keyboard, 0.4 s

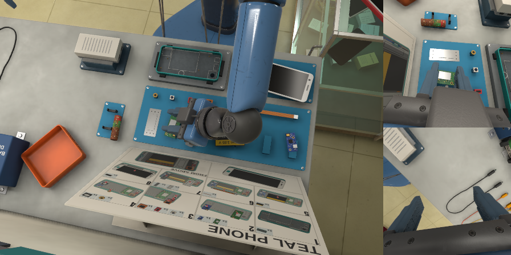R -499 574 421, 1 100 -10, -63 -7 -78, 94. L -117 733 216, -71 66 24, 32 0 95, 32. Base. Camera 1620, -9 96 26, 100 9 0

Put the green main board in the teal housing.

L> a1 f10
